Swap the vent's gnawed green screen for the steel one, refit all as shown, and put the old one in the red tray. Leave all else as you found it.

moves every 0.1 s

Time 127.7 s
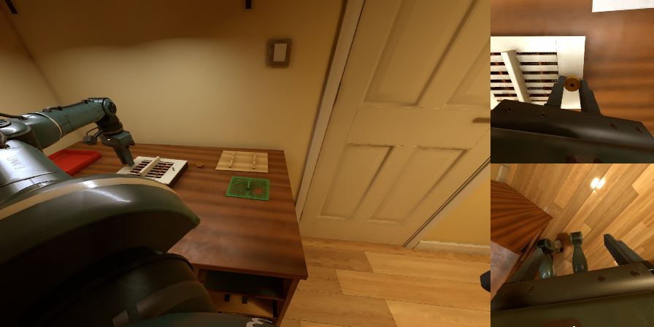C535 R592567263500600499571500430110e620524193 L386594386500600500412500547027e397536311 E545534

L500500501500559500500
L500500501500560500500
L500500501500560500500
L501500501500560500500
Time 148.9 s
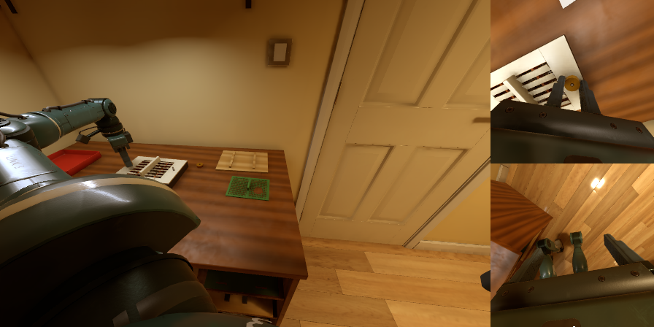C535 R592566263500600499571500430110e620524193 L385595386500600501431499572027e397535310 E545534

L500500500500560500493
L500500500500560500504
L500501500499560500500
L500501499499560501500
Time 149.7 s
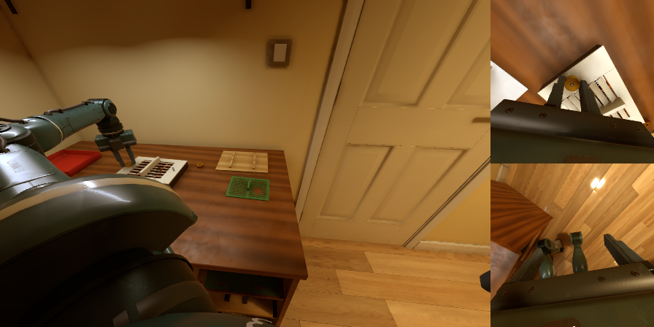C535 R592567263500600499571500430110e620524193 L385595386500600501591499541027e397538310 E545534

L500501499499560501500
L500501499499560501500
L499501499499560500500
L499501499499560500500
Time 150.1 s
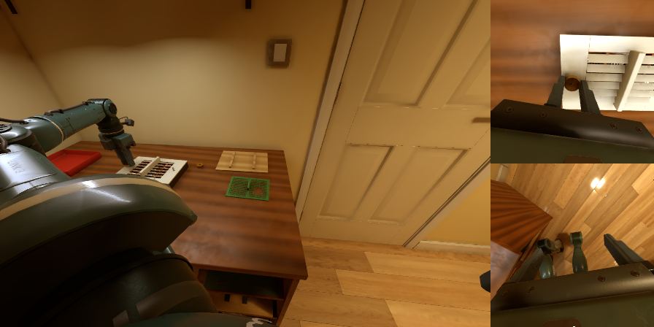C535 R592567262500600499571500430110e620524193 L386595386501600501589500454027e397538311 E545534

L499501499500560500500
L499501499500560500500
L499501499500560501500
L499501499500560501500
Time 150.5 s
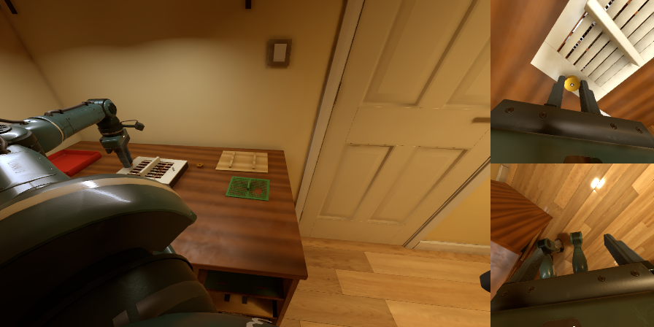C535 R592567263500600499571500430110e620524193 L386595386501600501520501402027e397538311 E545534

L499501499500560501500
L499501499500559500500
L499501499500559500500
L499501500500556500500
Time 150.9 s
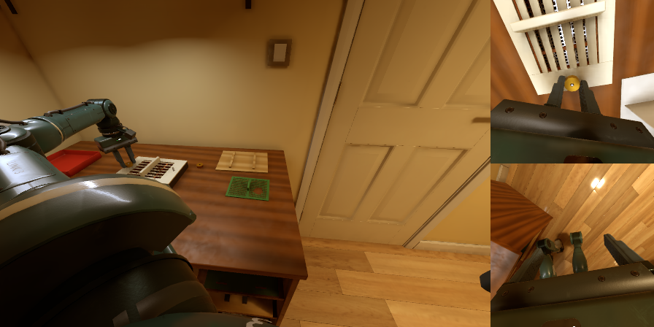C535 R592567263500600499571500430110e620524193 L386595386501600501437501423027e397538310 E545534

L500500500500492500500
L500500500500469500500
hold
hold
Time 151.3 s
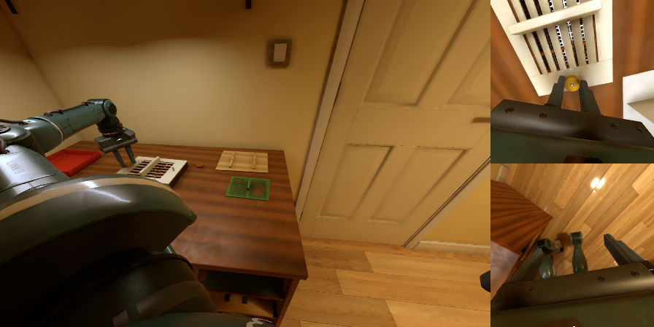C535 R592567262500600499571500430110e620524193 L386595386501600501442501418026e397538310 E545534

hold
L500500500500500500510
L500500500500500500509
hold
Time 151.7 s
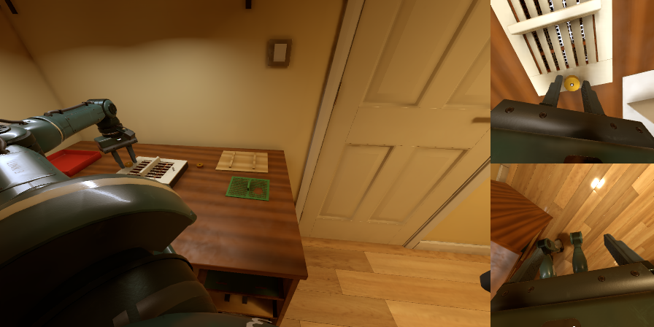C535 R592567263500600499571500430110e620524193 L386595386501600501442501418035e397538310 E545534

hold
L500498500
L501489500
L503480500500498500500
L515482502499483500500
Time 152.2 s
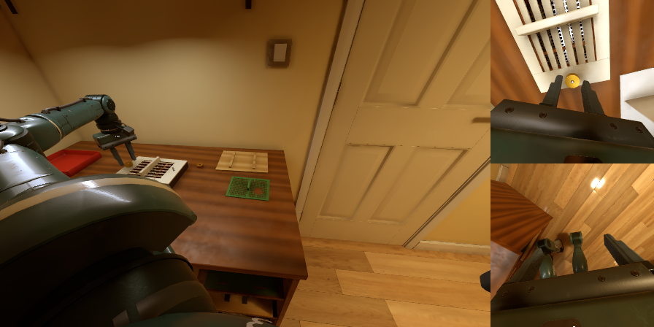C535 R592567262500600499571500430110e620524193 L386592386501600501442501418035e397538310 E545534

L528491505499465500500
L537498506500456500500
L538499506500453500500
L539500506500452500500
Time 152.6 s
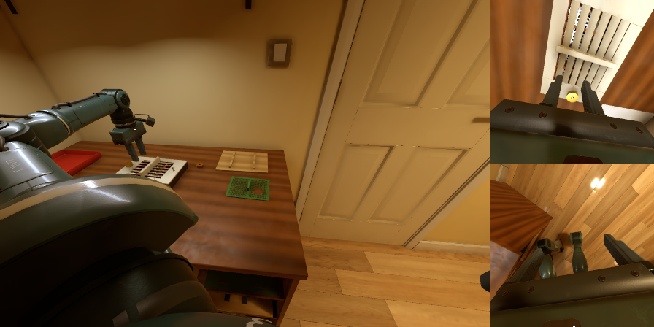C535 R592567263500600499571500430110e620524193 L400588388500600501499501400035e398537312 E545534

L540501506500452500500
L539500506500452500500
L539500506500452500500e507508511
L539500506500453500500
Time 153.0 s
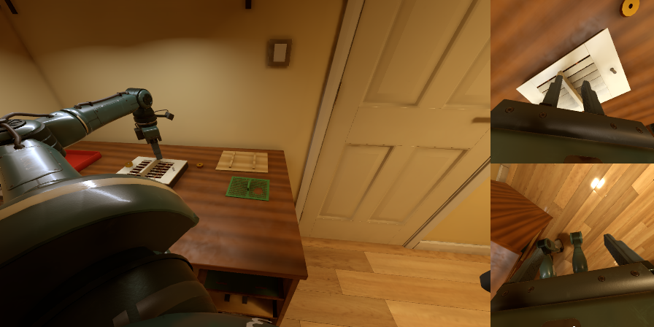C535 R592567263500600499571500430110e620524193 L417588390500600501565501424035e401539316 E545534

L540500507501452499500
L539500506500452499500
L538501506500452500500
L539501506500452500500
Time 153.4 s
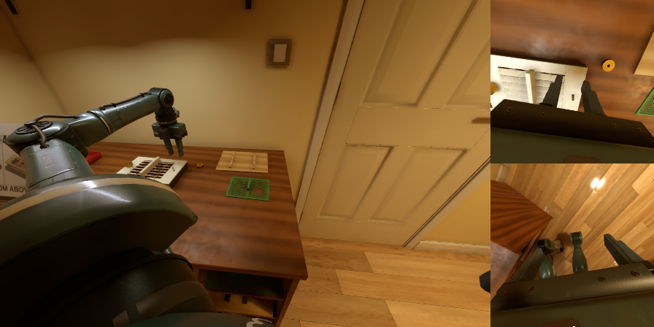C535 R592567263500600499571500430110e620524193 L435588393500600501599500484035e406541323 E545534

L539501506500452500500
L536502505501453499500
L532506505501456500500
L522512504500471500500
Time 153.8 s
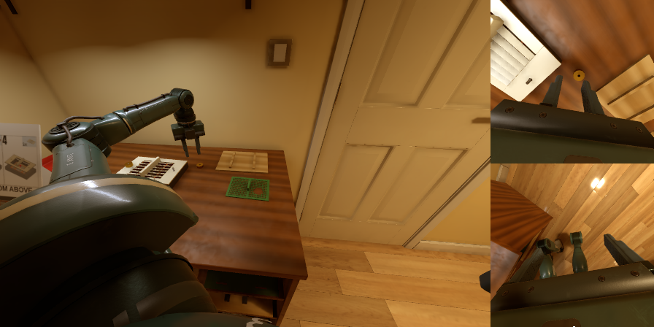C535 R592567262500600499571500430110e620524193 L449589395500600501590499544035e412544330 E545534

L512518502
L504514500500498499500
hold
hold
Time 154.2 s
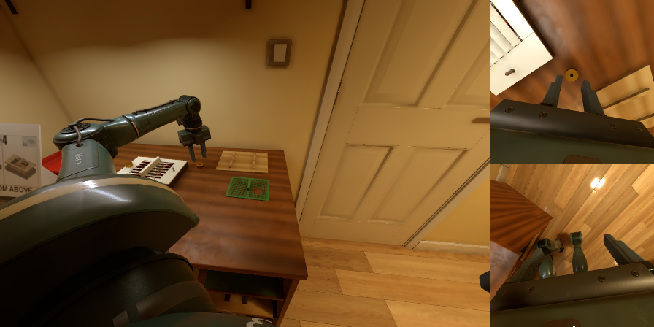C535 R592567263500600499571500430110e620524193 L454595396501600500581499559035e414545331 E545534

hold
L499507500
L499514500
L499516500
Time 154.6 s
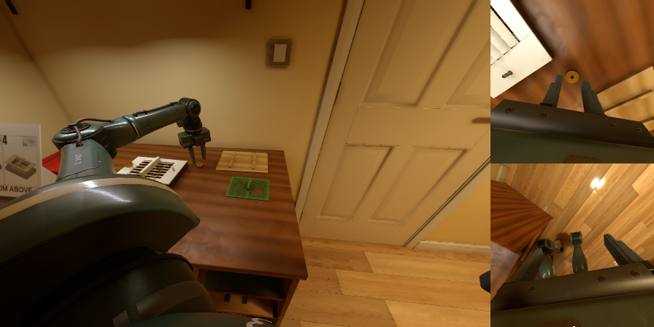C535 R592567263500600499571500430110e620524193 L453597396501600500581499559035e413545331 E545534

L499514500
L500512500
L500510500
L500506500
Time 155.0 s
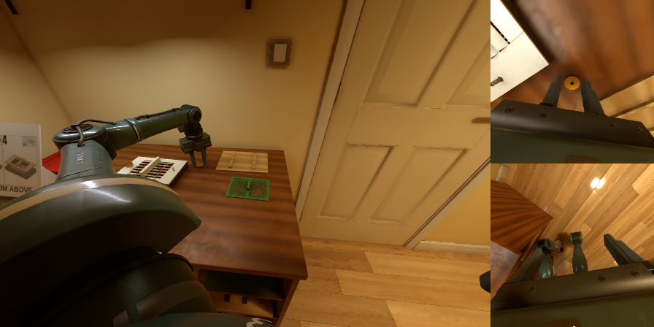C535 R592567262500600499571500430110e620524193 L453602396501600500581499559035e413546331 E545534

L500502500
hold
L500500500500500500487
hold
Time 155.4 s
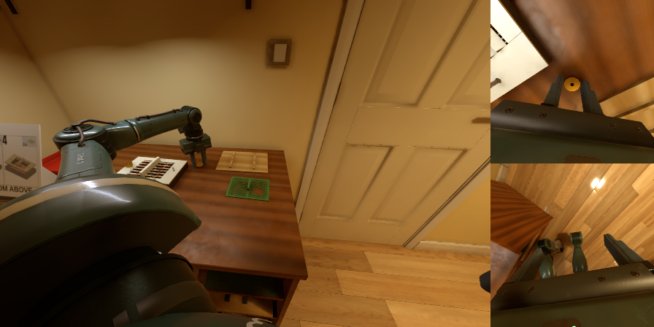C535 R592567262500600499571500430110e620524193 L453603396501600500581499559028e413546331 E545534

hold
hold
L500499500
L500493500500500500494
L500486500
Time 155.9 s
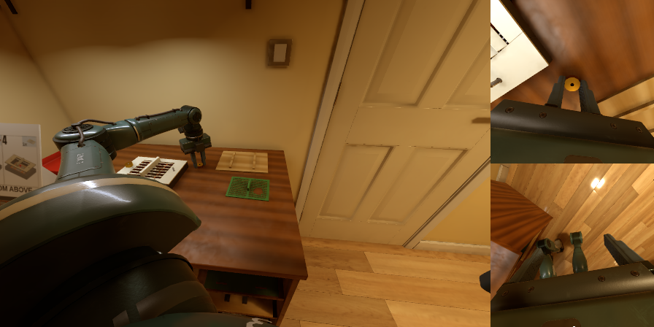C535 R592567262500600499571500430110e620524193 L453602395501600500581499559026e413545331 E545534

L500482500
L500480500
L500480500
L500483500
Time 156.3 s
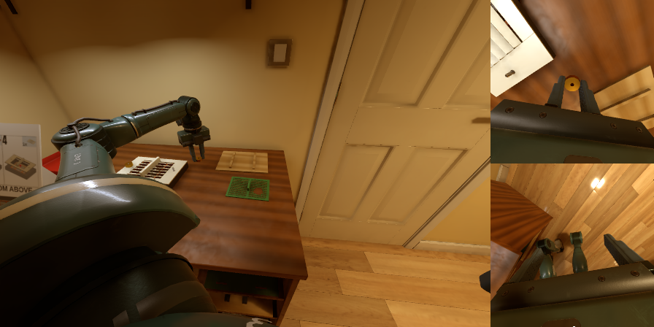C535 R592567263500600499571500430110e620524193 L453594395501600500581499559026e413545331 E545534

L500490500
hold
hold
L500500500
L500498500
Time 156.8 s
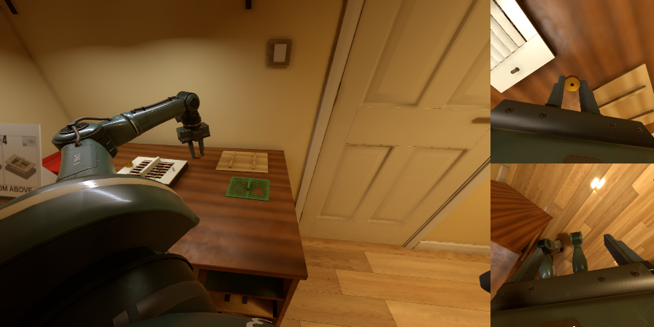C535 R592567263500600499571500430110e620524193 L453592395501600500581499559026e413545331 E545534

L500490500500498500500
L498482498500494500500
L491485492500480501500
L483492486501465501500
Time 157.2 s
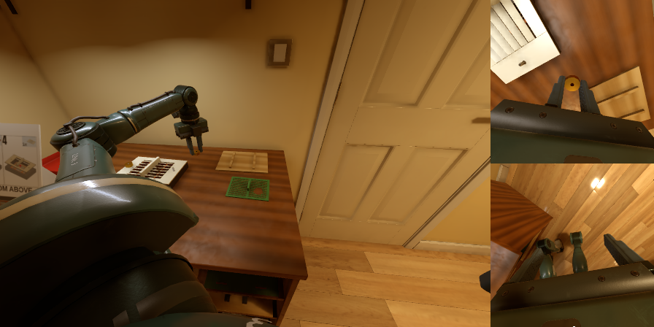C535 R592567262500600499571500430110e620524193 L451586394500600501572500570026e412544330 E545534

L479495482501457500500
L479495482500456499500e480494480
L479495482500455499500
L479496483500455500500
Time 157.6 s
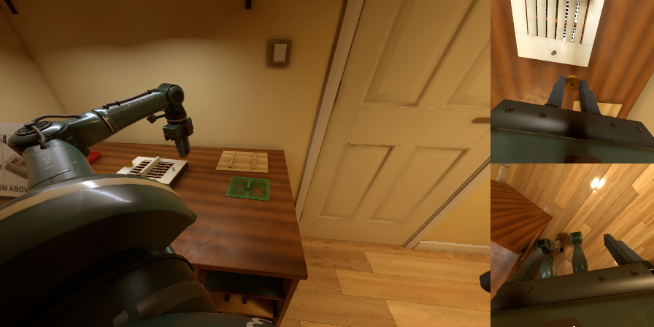C535 R592567262500600499571500430110e620524193 L442584386500600501514499599026e404541321 E545534

L479496482500456500500
L480496483500459500500
L484496487500467500500
L490497491500476500500
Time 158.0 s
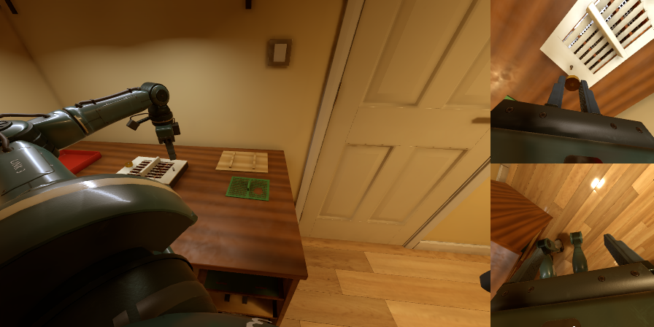C535 R592567263500600499571500430110e620524193 L434582380500600501456499590026e398537313 E545534

L495499496500488500500
L498500499
L500500500499500500500
hold
